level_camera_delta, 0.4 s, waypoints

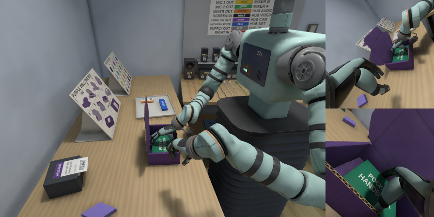R -11 569 675, -16 99 0, -99 -16 -4, 81, tips 14 -20 98, 18 93 102, 4 92 105. L 48 435 443, -7 98 18, 73 18 -66, 27, tips 12 -19 105, 17 -59 105, 4 -59 105. Base. Camera 590, -1 48 88, 100 2 0

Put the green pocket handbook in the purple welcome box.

R500505500499500497500t498510503i499489503m501485502 L500500500500500500501t500500500i500500500m500500501 B500500500
